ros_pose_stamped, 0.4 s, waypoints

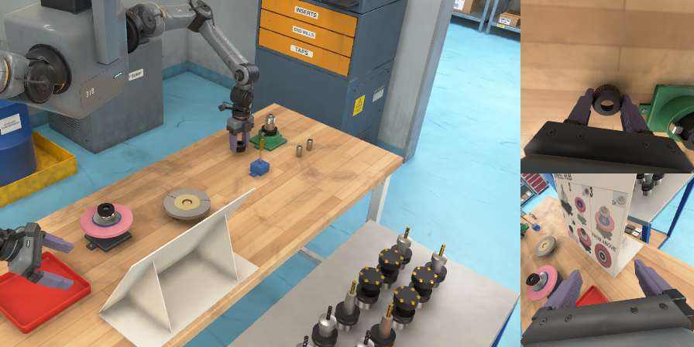R 280 -469 208, 58 53 -62, 56 -81 -17, 94. L 313 497 30, 1 0 -100, 44 90 0, 49. Base. Camera 974 -1225 1118, -26 79 -55, 93 36 8
right_pose: {position: {x: 0.2801, y: -0.4690, z: 0.2081}, orientation: {x: -0.869, y: -0.233, z: -0.386, w: 0.203}}
right_gripper: {position: 0.0940}
left_pose: {position: {x: 0.3127, y: 0.4968, z: 0.0297}, orientation: {x: 0.225, y: 0.974, z: 0.000, w: 0.002}}
left_gripper: {position: 0.0489}
base: {forward: 0.0000, left: 0.0000, turn_left: 0.000}

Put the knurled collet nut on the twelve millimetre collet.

right_pose: {position: {x: 0.2803, y: -0.4685, z: 0.2083}, orientation: {x: -0.869, y: -0.233, z: -0.386, w: 0.203}}
left_pose: {position: {x: 0.3246, y: 0.5153, z: 0.0924}, orientation: {x: -0.019, y: 1.000, z: 0.002, w: 0.003}}
left_gripper: {position: 0.0389}
